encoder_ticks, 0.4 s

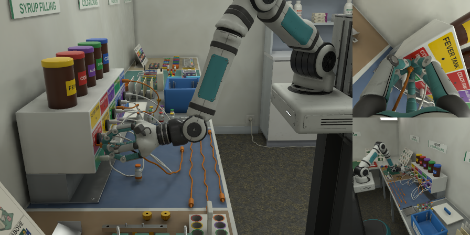R joints -34 47 108 41 -60 73, 713 275 978, 98 -2 -19, -1 -100 1, 8, tips 0 -13 143, 10 -4 143, 6 9 143, -6 10 143, -12 -4 144. Torso joints 697. Base. Camera 496 1192 1375, 2 -94 -33, -100 -2 -2
1656,2581,3278,2518,1371,2877,8,0,-13,143,10,-4,143,6,9,143,-6,10,143,-12,-4,144,697,0,0,2048

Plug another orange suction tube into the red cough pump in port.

1665,2589,3260,2513,1382,2872,10,0,7,130,-16,5,121,-10,-14,121,10,-13,122,15,5,121,697,0,0,2048
